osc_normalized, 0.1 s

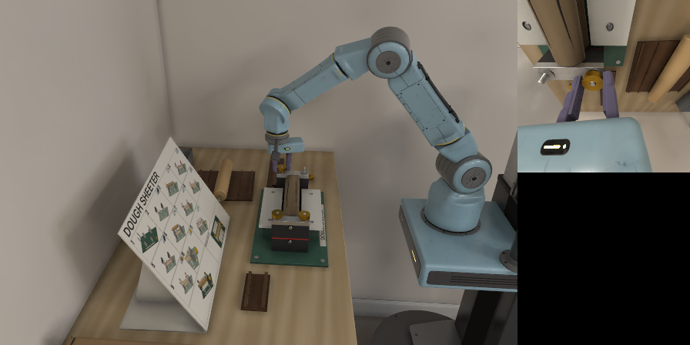R 576 -42 126, 0 0 -100, 97 22 0, 29. Base. Camera 521 1126 783, 8 -86 -50, -100 -9 -1

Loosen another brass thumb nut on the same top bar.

[-0.011, 0.015, 0.000, 0.000, 0.000, 0.357, 0.47, 0.000, 0.000, 0.000]
